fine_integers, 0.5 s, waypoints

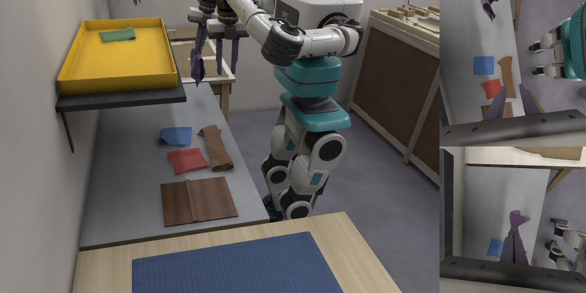R 423 -225 272, 22 0 -97, -97 2 -22, 2. L 380 93 313, -1 -7 -100, -100 2 0, 36. Base. Camera 657 1172 756, -19 -80 -56, -97 22 1
42296,-22472,27244,-20823,21231,-2381,231,38018,9323,31348,21619,-22081,683,3632,0,0,0

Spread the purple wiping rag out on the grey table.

42301,-21511,34052,-20337,20722,-3251,0,38002,9349,31376,21620,-22079,690,3632,-1,-2,-3
